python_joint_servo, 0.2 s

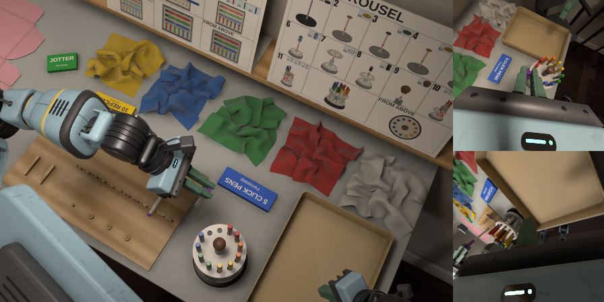R joints 122 31 -79 63 -65 89 -141, 625 -159 170, -10 51 -86, -11 -86 -50, 0. L joints 133 54 -85 113 98 -56 7, 548 137 250, 41 -58 -71, -81 -58 1, 10. Torso joints 353. Base. Camera 380 -150 1163, 25 33 -91, 80 -60 0
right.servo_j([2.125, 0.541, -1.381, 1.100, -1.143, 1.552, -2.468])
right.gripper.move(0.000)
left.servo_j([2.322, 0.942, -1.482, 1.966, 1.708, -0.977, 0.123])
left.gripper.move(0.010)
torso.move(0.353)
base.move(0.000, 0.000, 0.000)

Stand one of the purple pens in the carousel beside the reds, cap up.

right.servo_j([2.125, 0.540, -1.381, 1.098, -1.143, 1.552, -2.468])
left.servo_j([2.210, 0.947, -1.412, 1.965, 1.806, -0.829, -0.088])
left.gripper.move(0.000)
